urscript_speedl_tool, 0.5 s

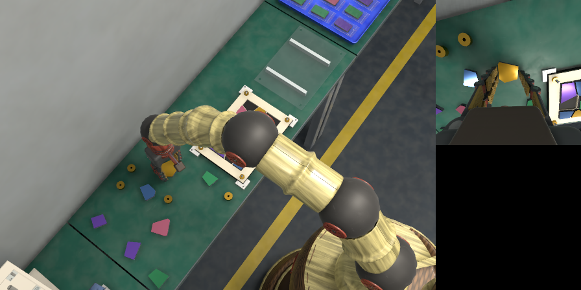R -195 1495 552, 1 100 0, 74 0 68, 54. Base. Camera 1520, -3 92 39, 100 3 0

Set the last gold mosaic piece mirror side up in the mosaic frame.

speedl(in_tool([0.001, 0.000, -0.026, 0.00, 0.00, 0.00]), a=5)
rq_move(170)
set_base([0.000, 0.000, 0.000])
